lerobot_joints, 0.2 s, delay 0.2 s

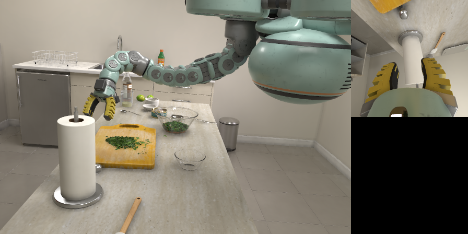R joints -52 23 -1 11 39 -33 -63, 432 507 204, -40 52 -75, -80 -60 1, 48. Torso joints 738. Camera -409 993 504, 67 -68 -29, -70 -71 7
{"j1.pos": -51.7, "j2.pos": 22.7, "j3.pos": -0.6, "j4.pos": 11.2, "j5.pos": 39.4, "j6.pos": -32.6, "j7.pos": -62.7, "grip.pos": 54, "t1.pos": 738.1}

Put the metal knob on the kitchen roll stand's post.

{"j1.pos": -50.9, "j2.pos": 23.5, "j3.pos": -0.8, "j4.pos": 10.0, "j5.pos": 40.4, "j6.pos": -32.4, "j7.pos": -66.1, "grip.pos": 53, "t1.pos": 738.1}
